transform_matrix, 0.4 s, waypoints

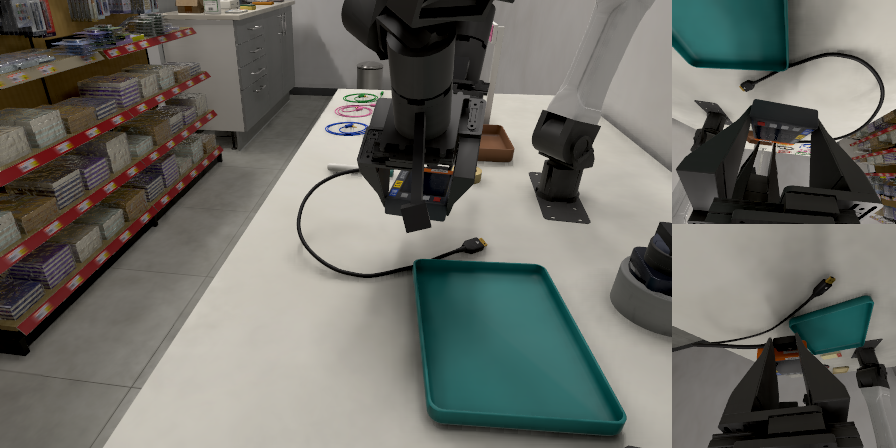R 265 -121 114, 11 48 -87, -99 13 -6, 27. L 288 12 113, -5 -52 -85, 100 -8 -1, 70. Camera 269 490 347, 20 -85 -49, -97 -23 0
right matrix: -0.082 -0.990 0.112 0.265 -0.868 0.126 0.480 -0.121 -0.490 -0.058 -0.870 0.114; gripper: 0.027
left matrix: 0.068 0.996 -0.050 0.288 0.848 -0.084 -0.523 0.012 -0.525 -0.006 -0.851 0.113; gripper: 0.070

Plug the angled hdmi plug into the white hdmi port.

right matrix: -0.083 -0.990 0.114 0.267 -0.869 0.128 0.478 -0.121 -0.488 -0.059 -0.871 0.114; gripper: 0.017
left matrix: 0.073 0.996 -0.050 0.288 0.844 -0.089 -0.528 0.010 -0.531 -0.004 -0.848 0.113; gripper: 0.060
